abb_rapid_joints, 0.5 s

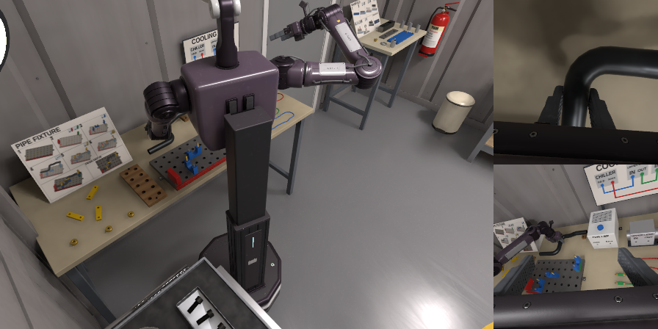R joints 87 125 -59 123 -50 50 -78, 376 -380 566, 62 61 -50, 51 -79 -33, 110. L joints 34 3 -14 48 -21 -72 -130, 624 173 43, 13 5 -99, 32 -95 -1, 32. Torso joints 933. Base. Camera -818 340 1126, 64 -31 -70, -42 -91 0
T_ROB_R: MoveAbsJ [86.9,125.1,-59.4,123.3,-50.1,50.4,-77.9], vmax, fine, tool0;
T_ROB_R: g_MoveTo 110.0;
T_ROB_L: MoveAbsJ [33.8,3.3,-14.3,48.0,-21.0,-72.1,-130.1], vmax, fine, tool0;
T_ROB_L: g_MoveTo 31.6;
Set_torso [933.2];
Set_base [0.0,0.0,0.0];

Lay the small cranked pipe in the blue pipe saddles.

T_ROB_R: MoveAbsJ [86.9,125.0,-59.5,123.2,-50.0,50.3,-78.0], vmax, fine, tool0;
T_ROB_L: MoveAbsJ [14.3,1.3,-10.4,83.6,-28.7,-90.3,-122.7], vmax, fine, tool0;
T_ROB_L: g_MoveTo 22.9;
Set_base [-0.1,0.0,0.0];
